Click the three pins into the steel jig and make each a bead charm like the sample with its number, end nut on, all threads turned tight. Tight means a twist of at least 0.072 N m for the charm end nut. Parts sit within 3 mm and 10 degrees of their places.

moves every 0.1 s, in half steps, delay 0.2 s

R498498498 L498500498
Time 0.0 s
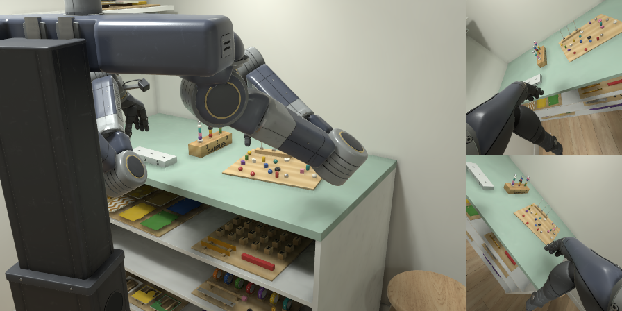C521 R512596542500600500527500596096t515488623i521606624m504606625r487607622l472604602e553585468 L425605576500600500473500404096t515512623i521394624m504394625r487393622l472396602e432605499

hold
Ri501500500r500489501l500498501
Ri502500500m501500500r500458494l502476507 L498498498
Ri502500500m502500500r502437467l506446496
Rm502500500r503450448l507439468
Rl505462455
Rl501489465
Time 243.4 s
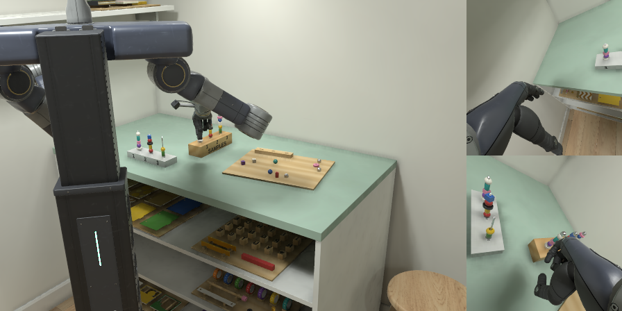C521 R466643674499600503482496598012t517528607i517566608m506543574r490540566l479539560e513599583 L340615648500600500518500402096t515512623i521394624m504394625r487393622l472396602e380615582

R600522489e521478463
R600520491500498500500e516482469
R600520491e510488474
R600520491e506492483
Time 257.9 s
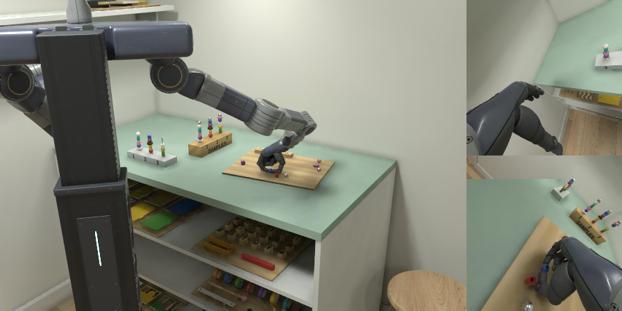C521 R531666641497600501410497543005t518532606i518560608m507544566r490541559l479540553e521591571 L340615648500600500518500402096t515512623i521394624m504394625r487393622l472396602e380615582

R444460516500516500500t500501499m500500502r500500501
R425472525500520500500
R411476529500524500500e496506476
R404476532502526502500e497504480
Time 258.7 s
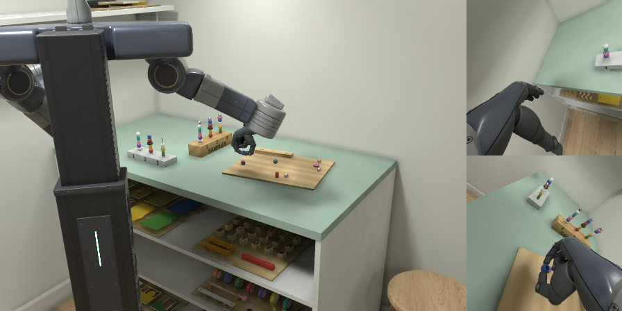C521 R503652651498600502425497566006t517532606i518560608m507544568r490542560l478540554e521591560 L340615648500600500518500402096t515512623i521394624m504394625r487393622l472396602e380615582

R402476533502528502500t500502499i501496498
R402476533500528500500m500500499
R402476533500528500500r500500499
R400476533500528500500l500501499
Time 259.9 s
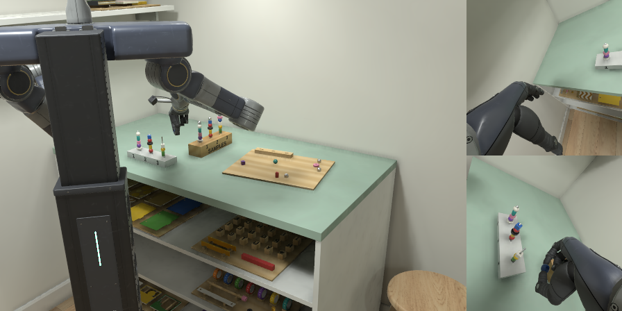C521 R438638675499600503476497597005t518532606i518560608m507544568r490541560l479540554e507597599 L340615648500600500518500402096t515512623i521394624m504394625r487393622l472396602e380615582

R480504503
hold
hold
hold
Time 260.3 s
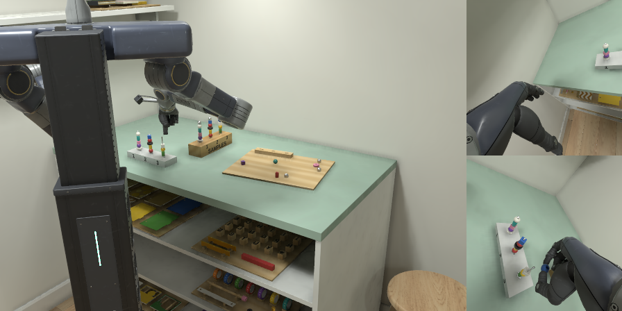C521 R430639677500600503484497599005t518532606i518560608m507544568r490541560l479540554e500599606 L340615648500600500518500402096t515512623i521394624m504394625r487393622l472396602e380615582

R498498498
R493500497
R487502496
R483504494
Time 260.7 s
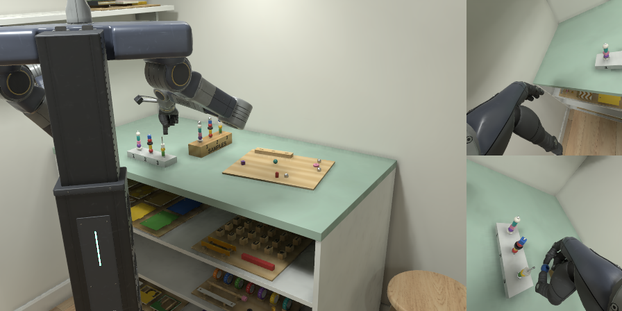C521 R430639677500600503484497599005t518532606i518560608m507544568r490541560l479540554e500599606 L340615648500600500518500402096t515512623i521394624m504394625r487393622l472396602e380615582

R483508494
R489510494
R495510497
R500508498
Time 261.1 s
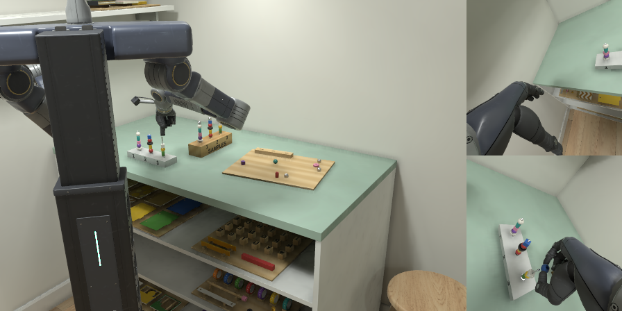C521 R427640677500600503484497599005t518532606i518560608m507544568r490541560l479540554e498600607 L340615648500600500518500402096t515512623i521394624m504394625r487393622l472396602e380615582

R500508498
R500506498
hold
hold
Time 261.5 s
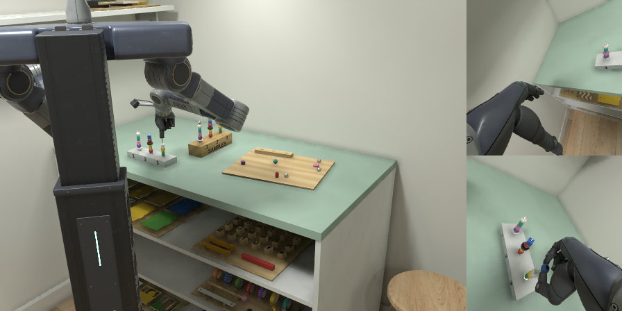C521 R426642677500600503484497599005t518532606i518560608m507544568r490541560l479540554e497601607 L340615648500600500518500402096t515512623i521394624m504394625r487393622l472396602e380615582

hold
R497510496
R497524496e498504498
R500528498
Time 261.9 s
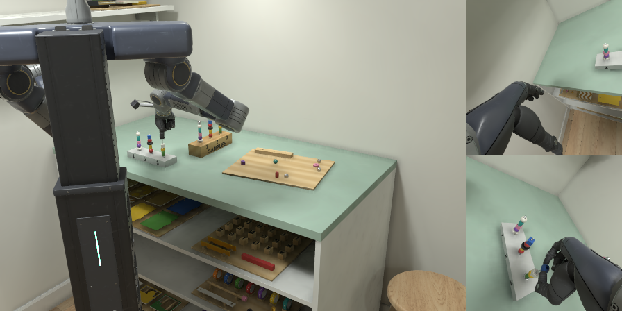C521 R426643677500600503484497599005t518532606i518560608m507544568r490541560l479540554e497601606 L340615648500600500518500402096t515512623i521394624m504394625r487393622l472396602e380615582

R500522500i500497499
R500514498t500501500i500499500
R497504496t500499500i500501500
Rt500497500i500502500
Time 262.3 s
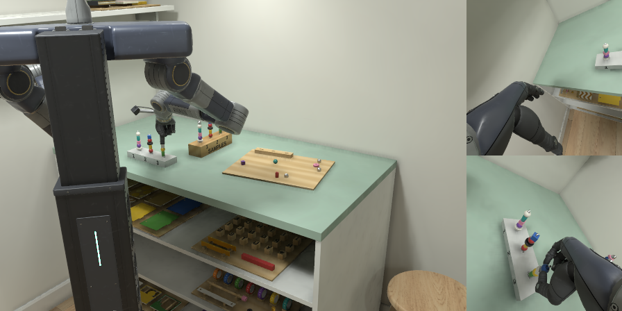C521 R426649677500600503484497599005t518532606i518560608m507544568r490541560l479540554e497603605 L340615648500600500518500402096t515512623i521394624m504394625r487393622l472396602e380615582

Rt500496501i500503499
Rt500495500i500504499
Ri499505500m500500503r500500502l500500502
Rm500500504
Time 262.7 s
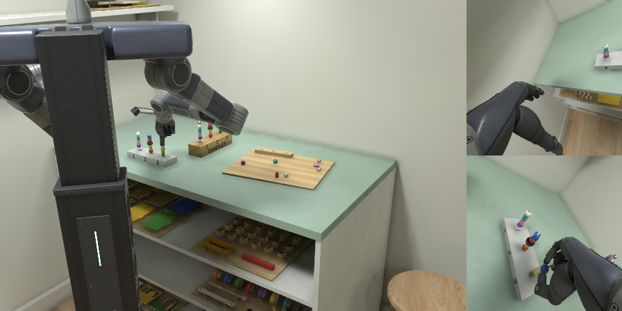C521 R426649677500600503484497599010t518528607i518563608m507544568r490541560l479540554e497603605 L340615648500600500518500402096t515512623i521394624m504394625r487393622l472396602e380615582

Ri499502500m500500505
R500498498r500500502l500500502
hold
Rt499501500r500500502l500500502
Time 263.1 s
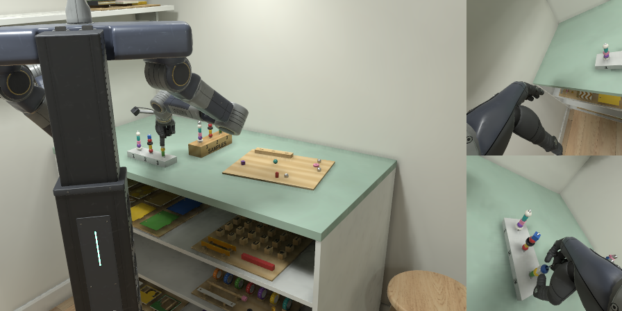C521 R426649677500600503484497599015t518526606i517568608m507544573r490541562l479540556e497603605 L340615648500600500518500402096t515512623i521394624m504394625r487393622l472396602e380615582

Rm500500501r499500502
R500494498
R500476498r500499501l500499501
R500458498t500497500i500503500r500499501
R504448497500504500500
R514448496500506500500e510478511
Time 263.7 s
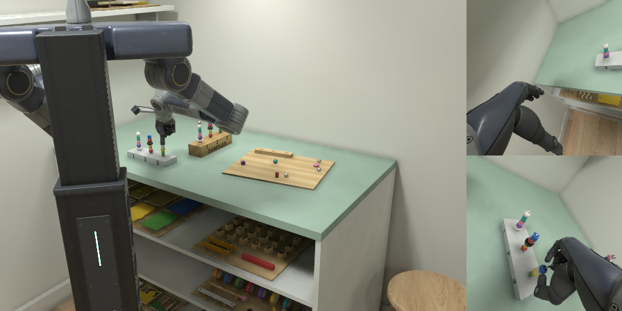C521 R426647677500600503484497599014t517526606i517568608m507544574r490541565l478540559e497602605 L340615648500600500518500402096t515512623i521394624m504394625r487393622l472396602e380615582

R531468491500508500500e519486493
R551490490500512500500e524498474
R575504487500516500500e532506457
R593508486500520498500e538508442
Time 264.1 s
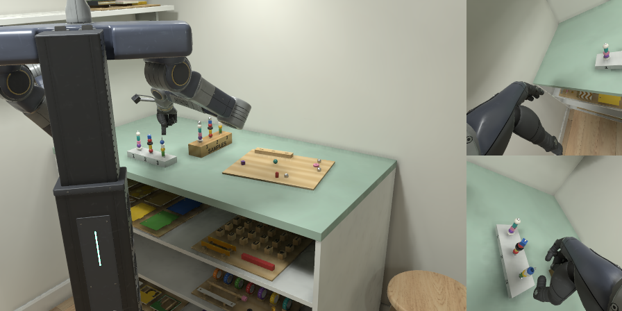C521 R430637676500600504488496599019t517524606i517571608m507544574r490540566l478539559e500599606 L340615648500600500518500402096t515512623i521394624m504394625r487393622l472396602e380615581

R601510483500522498500e535510434
R603512483500522500500e532506433
R603514483500522500500e528504433
R603512485500522500500e523502436
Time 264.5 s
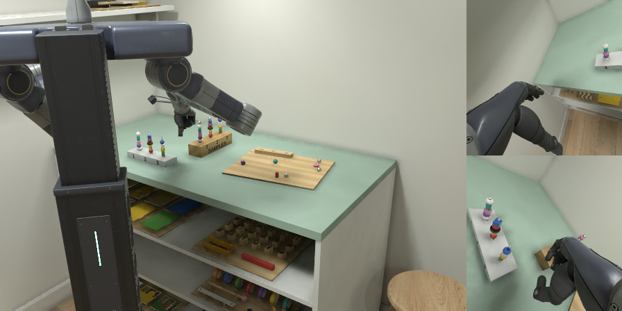C521 R449639673501600504503496600019t517524606i517571608m507544574r490540566l478539559e507601593 L340615648500600500518500402096t515512623i521394624m504394625r487393622l472396602e380615582

R603512483500522500500e519500439
R603512483500522498500e516498443
R605512482500522498500e513496450
R603512483500522500500e509496452
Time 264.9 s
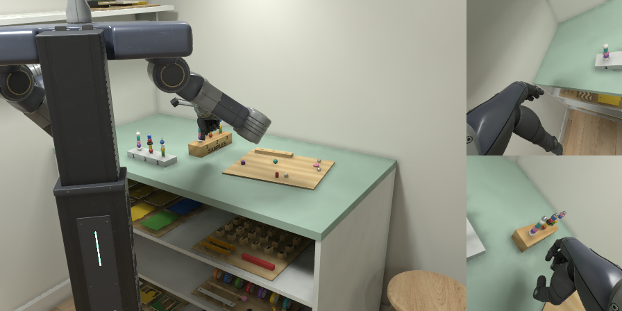C521 R473642670501600504520496598019t517524606i517571608m507544574r490540566l478539559e513601578 L340615648500600500518500402096t515512623i521394624m504394625r487393622l472396602e380615582

R603512485500522500500e506496459
R603510485500522498500e505496465
R603512483500522498500e505494469
R603512483500522500500e504494475
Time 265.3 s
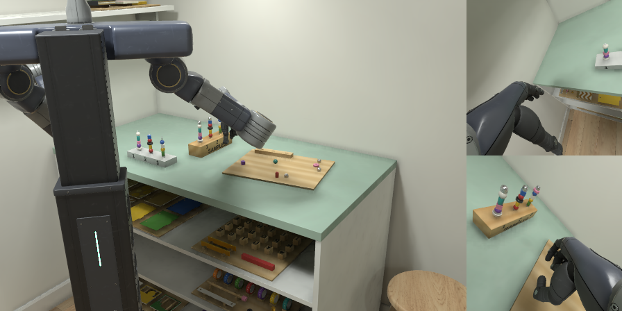C521 R496645667501600503536497593019t517524606i517571608m507544574r490540566l478539559e515601567 L340615648500600500518500402096t515512623i521394624m504394625r487393622l472396602e380615582

R605510482500522500500e505494481
R605510482502522500500e504494485
R603512485502522498500e505492491
R603512483500522498500e506490499
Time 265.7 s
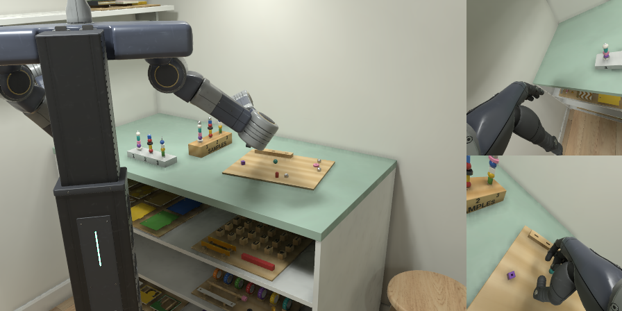C521 R520648663502600502551497586019t517524606i517571608m507544574r490540566l478539559e516599561 L340615648500600500518500402096t515512623i521394624m504394625r487393622l472396602e380615582

R601512483500522500500e507490505
R603510485502522500500e508490511
R603512483500522498500e507490517
R603512483500522498500e507488523
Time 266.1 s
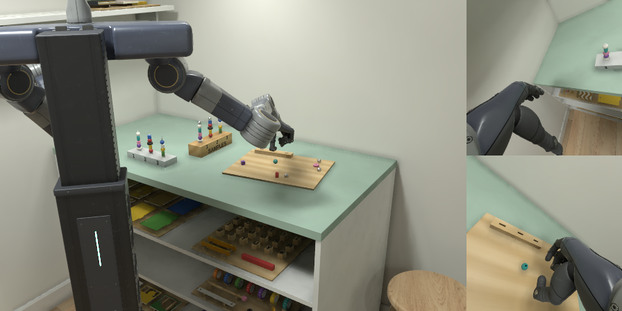C521 R543651660502600502565497576019t517524606i517571608m507544574r490540566l478539559e518597560 L340615648500600500518500402096t515512623i521394624m504394625r487393622l472396602e380615582

R597510486502522498500e508486527
R589508485502520500500
R567504488500514500500
R543504492500510498500
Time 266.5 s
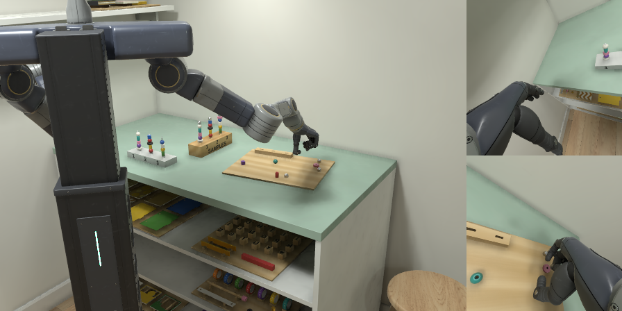C521 R564654657503600502576497565019t517524606i517571608m507544574r490540566l478539559e519594564 L340615648500600500518500402096t515512623i521394624m504394625r487393622l472396602e380615582

R521502495
hold
hold
R497496496
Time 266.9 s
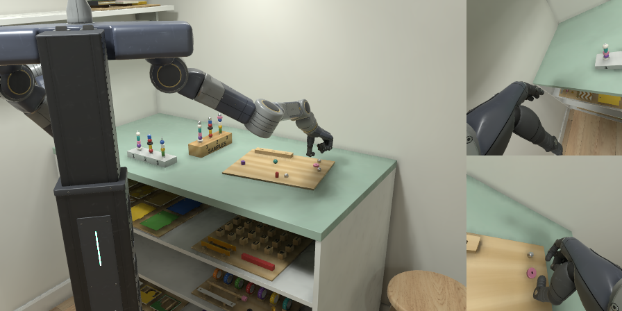C521 R577656656503600502582497557019t517524606i517571608m507544574r490540566l478539559e520593569 L340615648500600500518500402096t515512623i521394624m504394625r487393622l472396602e380615582

R497500496
R496514499
R496528501
R494540503
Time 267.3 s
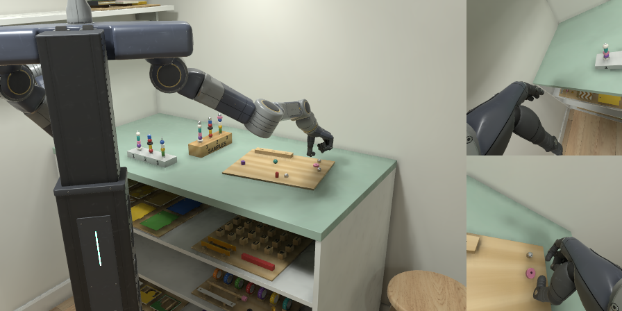C521 R577656655503600502582496557019t517524606i517571608m507544574r490540566l478539559e520593569 L340615648500600500518500402096t515512623i521394624m504394625r487393622l472396602e380615582

R494546503
R496538501
R498526498
R499512496
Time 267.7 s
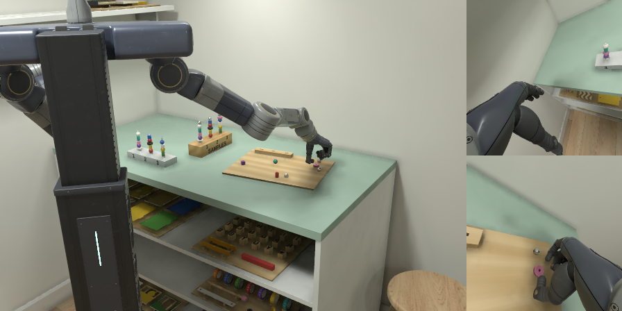C521 R577665656503600502582496557019t517524606i517571608m507544574r490540566l478539559e518596572 L340615648500600500518500402096t515512623i521394624m504394625r487393622l472396602e380615582

hold
hold
Rt500504500i500495500
Rt500505500
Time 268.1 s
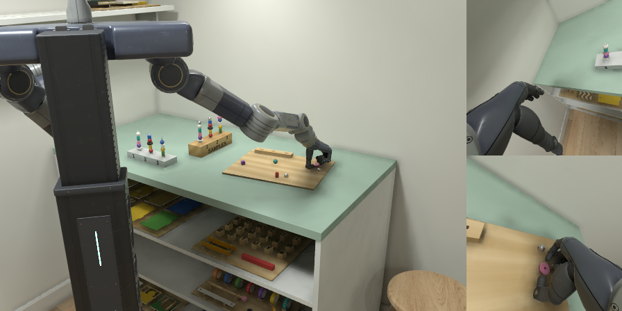C521 R577669656503600502582496557019t517524606i517571608m507544574r490540566l478539559e517597573 L340615648500600500518500402096t515512623i521394624m504394625r487393622l472396602e380615582

Rt501504500i501495500
Ri501495500
Rt501501500i501495500
Rt500497500i500499499
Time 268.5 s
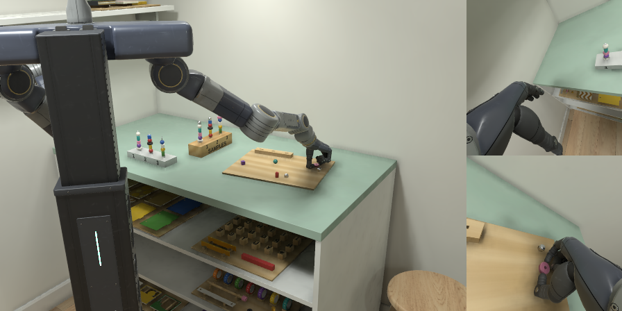C521 R577669656503600502582496557012t517528606i518565608m507544574r490540566l478539559e517597573 L340615648500600500518500402096t515512623i521394624m504394625r487393622l472396602e380615582

Rt499500499i500498498m500500499r500500499l501500499
Rt499503498i500498498m500500497r500500497l501500497
Rt500505499i500497499
Rm500500497r500500497
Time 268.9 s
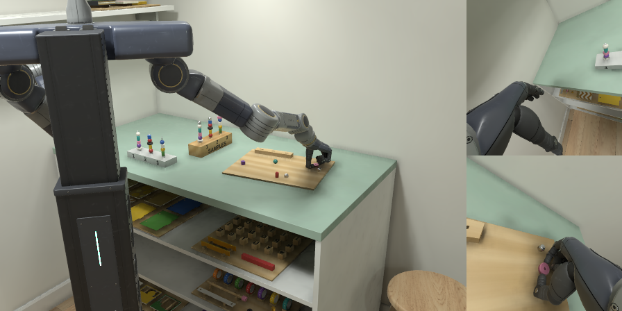C521 R577669656503600502582496557012t517527606i518563607m507544574r490540565l479539559e517597573 L340615648500600500518500402096t515512623i521394624m504394625r487393622l472396602e380615582

Ri501496499m500500497r500500497l501501498
Rm500500497l501501498
Ri501495499m500500497r500500497l500501498
R498494498e504492501
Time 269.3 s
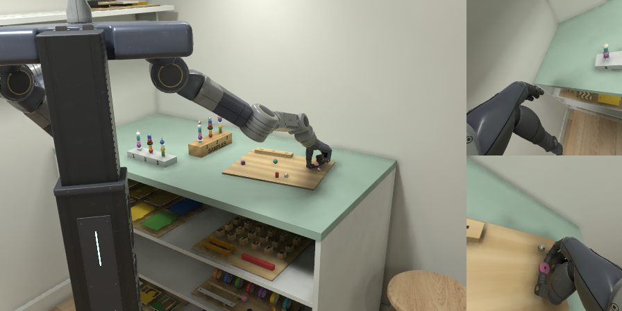C521 R577669656503600502582496557010t517529606i518563608m507544570r490540561l479540555e517597573 L340615648500600500518500402096t515512623i521394624m504394625r487393622l472396602e380615582

R498478498m500500497r500501498l500501498e509488495
R496458499
R484450500500498500500
R468452503500492500500m500501499r500501499
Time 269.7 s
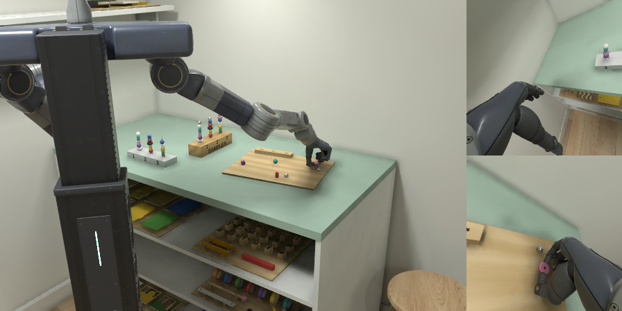C521 R577666656503600502582496557009t518529607i518563608m507544566r490541559l478541553e518596572 L340615648500600500518500402096t515512623i521394624m504394625r487393622l472396602e380615582

R446462504500486500500
R427474509500484502500e498504472
R411482511500482502500e496506476
R403484512500478500500e493510479
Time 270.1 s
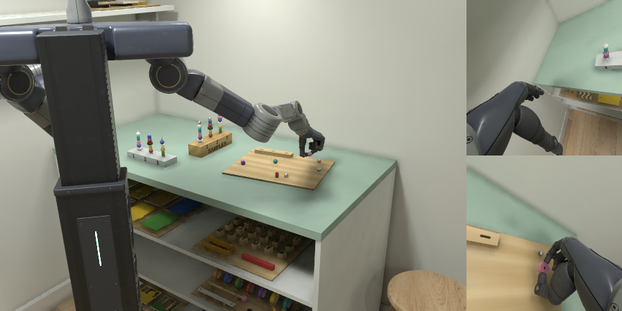C521 R568657657503600502577496563010t518529607i518563608m507545565r490542558l479541553e519595566 L340615648500600500518500402096t515512623i521394624m504394625r487393622l472396602e380615582

R399484513500478500500e491512483
R397482513500478502500e494510489
R397484513500478502500e495508495
R399484513500478500500e496506501
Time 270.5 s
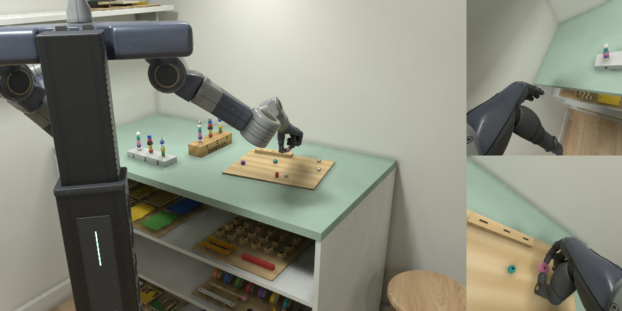C521 R546653661503600503566496575010t518529607i518563608m507545565r490542558l479541553e517597561 L340615648500600500518500402096t515512623i521394624m504394625r487393622l472396602e380615582

R399484513498478500500
R397482513500478500500
R397482511500478502500e496504515
R399482513500476502500e499500522
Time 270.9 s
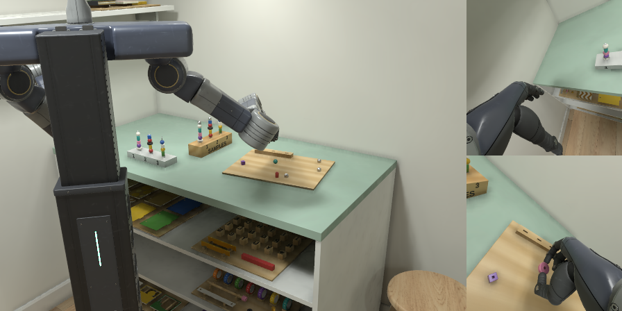C521 R524650664503600503553496585010t518529607i518563608m507545565r490542558l479541553e516599561 L340615648500600500518500402096t515512623i521394624m504394625r487393622l472396602e380615582

R399484513500476500500e498502529
R397484511500478500500e497504535
R397482513500478500500e496502541
R399484513500478500500e495502545
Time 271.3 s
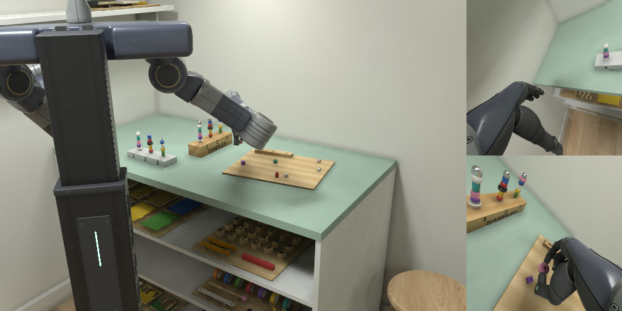C521 R501646667502600504537496593010t518529607i518563608m507545565r490542558l479541553e516600565 L340615648500600500518500402096t515512623i521394624m504394625r487393622l472396602e380615582

R399484513500478502500e491500550
R397482513500478502500e490500554
R397482511500478500500e486500559
R399484511500478500500e483498563
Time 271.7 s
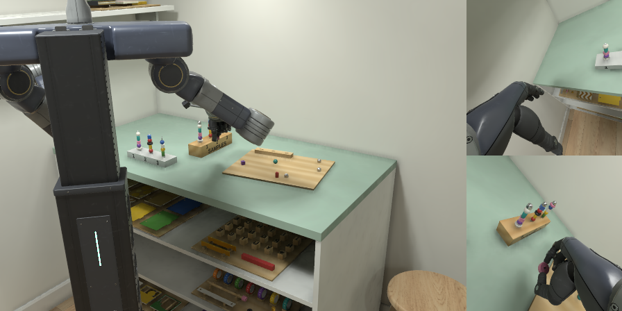C521 R478643671501600504521496598010t518529607i518563608m507545565r490542558l479541553e514601574 L340615648500600500518500402096t515512623i521394624m504394625r487393622l472396602e380615582

R399482513500478500500e477496566
R399482513500478500500e474494569
R399484513500478502500e470492567
R403486512500480502500e467492564
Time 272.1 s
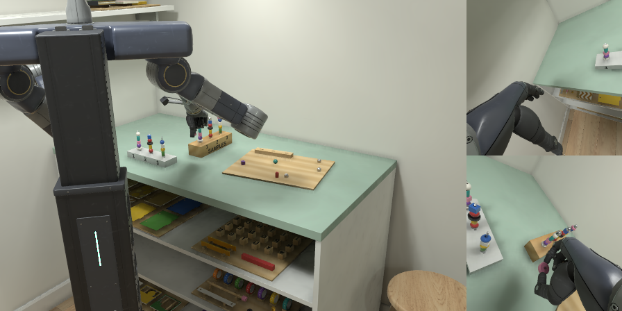C521 R456640674501600503504497600010t518529607i518563608m507545565r490542558l479541553e510600588 L340615648500600500518500402096t515512623i521394624m504394625r487393622l472396602e380615582

R419492510500482500500
R436496505502486500500
R452502503502490500500
R464506501500492500500
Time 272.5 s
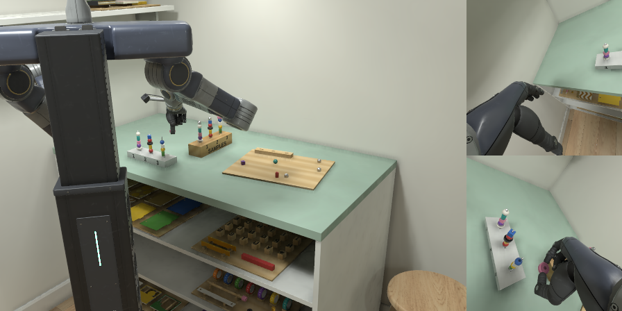C521 R436638677500600503489497599010t518529607i518563608m507545565r490542558l479541553e503599602 L340615648500600500518500402096t515512623i521394624m504394625r487393622l472396602e380615581

R480504501
hold
hold
hold
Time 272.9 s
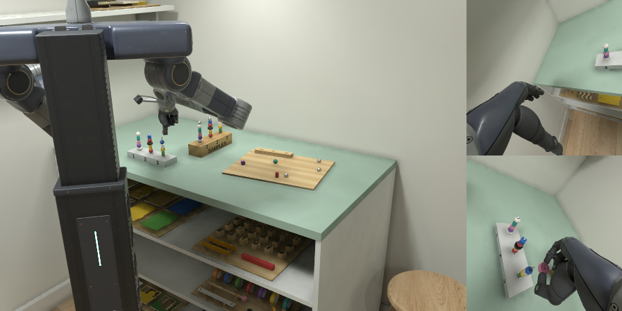C521 R430639677500600503484497599010t518529607i518563608m507545565r490542558l479541553e499599606 L340615648500600500518500402096t515512623i521394624m504394625r487393622l472396602e380615581

hold
R491500495
R485502492
R483506492
R487510494
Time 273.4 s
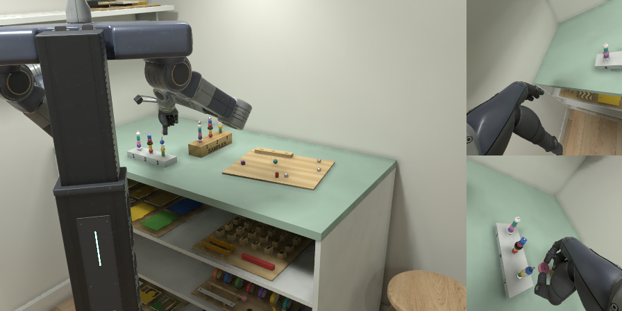C521 R429639677500600503484497599010t518529607i518563608m507545565r490542558l479541553e499599606 L340615648500600500518500402096t515512623i521394624m504394625r487393622l472396602e380615581

R493512497
R498510498e500498502
R500508498
R500506498
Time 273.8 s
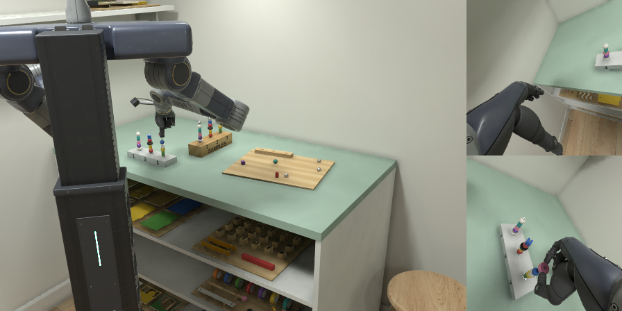C521 R426641676500600503484497599010t518529607i518563608m507545565r490542558l479541553e497601607 L340615648500600500518500402096t515512623i521394624m504394625r487393622l472396602e380615581

hold
hold
R500500498
hold
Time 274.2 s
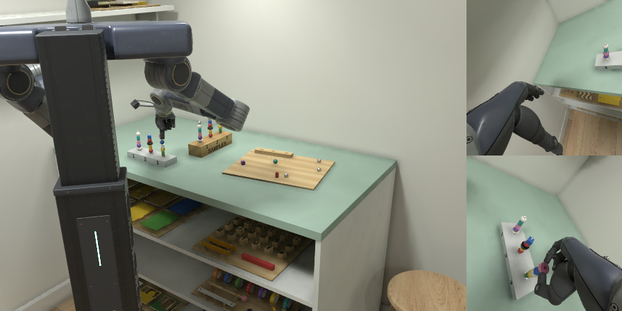C521 R426643677500600503484497599010t518529607i518563608m507545565r490542558l479541553e498600607 L340615648500600500518500402096t515512623i521394624m504394625r487393622l472396602e380615581

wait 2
R498506498
R498514498i500497499
R498510498t500501500i500499500
R500502498t500499500i500501500
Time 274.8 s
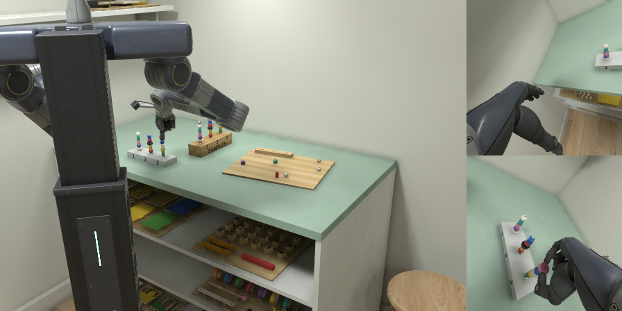C521 R426644677500600503484497599010t518529607i518563608m507545565r490542558l479541553e497601606 L340615648500600500518500402096t515512623i521394624m504394625r487393622l472396602e380615581

Rt500497500i500502499
Rt500496500i500503499
Rt500495500i500504500
Rt499497500i499505500m500499504r500500502l500498502
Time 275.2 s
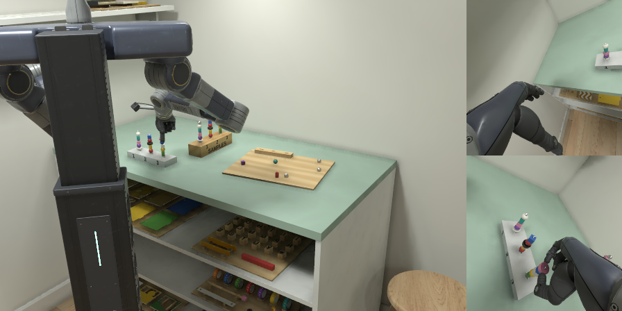C521 R426645677500600503484497599013t518527607i518565608m507545565r490542558l479541553e497602606 L340615648500600500518500402096t515512623i521394624m504394625r487393622l472396602e380615581

Rm500499507l500499504
Rm500499507r500499506l500499503
Rm500500505
Rr500499505l500500502
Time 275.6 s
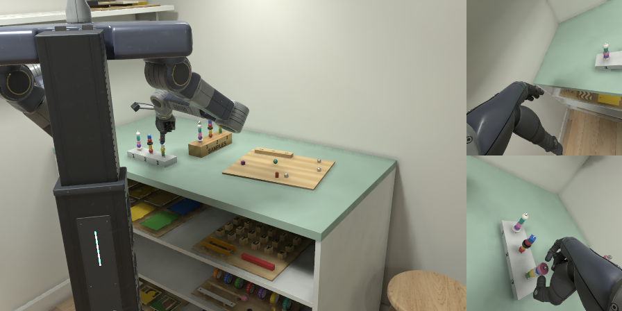C521 R426645677500600503484497599018t517524607i517570608m507544570r490542560l478540555e497602606 L340615648500600500518500402096t515512623i521394624m504394625r487393622l472396602e380615581

Rr500500502
Rm499500501r500500502
Rl500500502
Rm500500501
R500496498t501504500i501495500l501499502
R502478498t500502499i500497499m500500499l501499500
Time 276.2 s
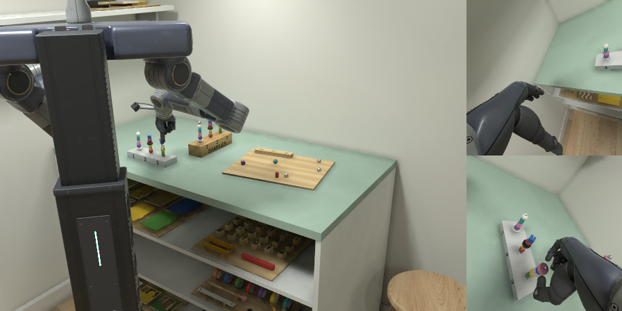C521 R426645677500600503484497599019t517523607i517571608m506544574r490541566l478540558e497602606 L340615648500600500518500402096t515512623i521394624m504394625r487393622l472396602e380615581

R503462495500498500500t500503500i500497500m499500500l501500500
R513462492500494500500t500501499i500499499m500500499
R527470488500492500500t500503499i500497499m500500497r500500497l500501498
R546484481500490500500t500499500i500499500m500500501r500499500l500500501e541488466
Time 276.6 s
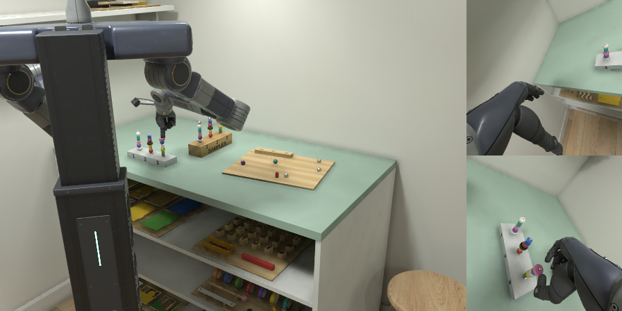C521 R427640676500600503483497599014t517526607i517567608m506544574r490541566l479539559e498600606 L340615648500600500518500402096t515512623i521394624m504394625r487393622l472396602e380615581

R563498474500486500500t500501500i500497500m501500500r500500499l500499500e553488446
R580508468500482500500t500499501i500501501m500500502r500500502l500499501e558488427
R590512464500480500500t500501500e558484415
R594514464500480500500i500501500e552476413
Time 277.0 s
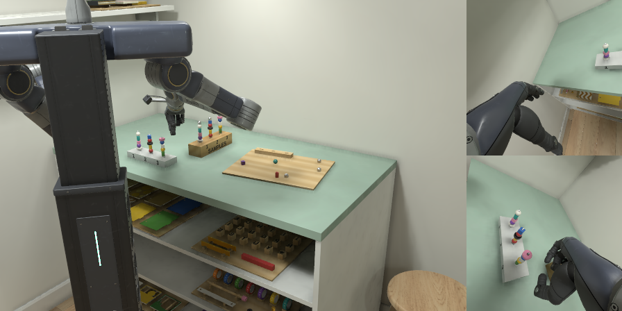C521 R439637672499600504474496596012t517528606i518565607m506543573r490540565l479539559e507597599 L340615648500600500518500402096t515512623i521394624m504394625r487393622l472396602e380615582

R592514464500480500500
R592514464500480500500
R592516464498480500500
R594516464498480500500
